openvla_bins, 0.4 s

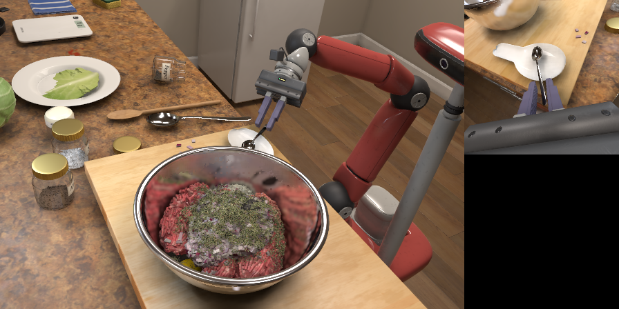R 75 -72 1060, -42 87 -25, -89 -34 29, 17. Camera 1555, 10 -79 -61

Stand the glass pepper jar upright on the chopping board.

117 96 134 126 147 143 56
